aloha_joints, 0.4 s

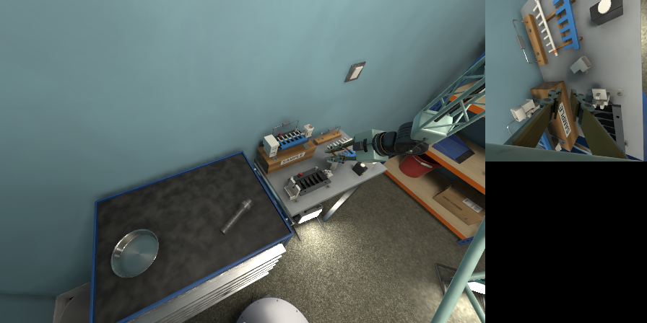R joints -9 48 113 86 33 -26, 781 306 124, 15 58 -80, -67 -54 -51, 23. Torso joints 246. Camera 38 259 819, 48 40 -78, 64 -77 0
[-0.157, 0.838, 1.971, 1.504, 0.579, -0.451, 0.13, 0.246]

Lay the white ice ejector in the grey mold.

[-0.297, 0.830, 1.851, 1.463, 0.147, -0.533, 0.13, 0.246]
